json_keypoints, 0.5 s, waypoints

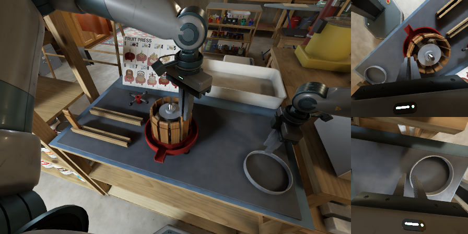R 559 -245 60, 1 0 -100, -100 1 -1, 24. L 479 93 227, 0 0 -100, 51 86 0, 8. Base. Head 17 46. Camera 133 23 583, 66 20 -72, 29 -96 0
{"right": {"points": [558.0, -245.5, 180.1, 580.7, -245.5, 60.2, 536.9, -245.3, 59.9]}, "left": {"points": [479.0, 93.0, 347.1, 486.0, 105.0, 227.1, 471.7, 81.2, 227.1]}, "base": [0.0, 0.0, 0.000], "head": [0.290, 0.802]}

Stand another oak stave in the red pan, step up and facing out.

{"right": {"points": [557.9, -246.1, 180.1, 580.6, -246.1, 60.2, 536.9, -245.9, 59.9]}, "left": {"points": [482.0, 93.7, 344.1, 487.1, 102.7, 224.1, 476.9, 85.5, 224.0]}, "base": [0.0, 0.1, 0.000]}
